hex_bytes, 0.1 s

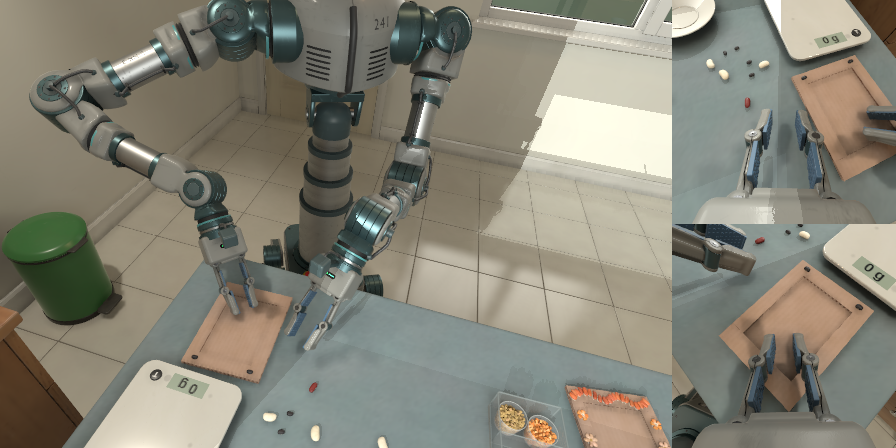R -124 603 455, 37 71 -60, -85 0 -53, 22. L -9 580 379, -45 67 -59, -79 0 61, 30. Base. Camera 624, 5 66 75, 100 -8 0

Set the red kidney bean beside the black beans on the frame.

800800800800800800C5282875C869800800800B0B800800800
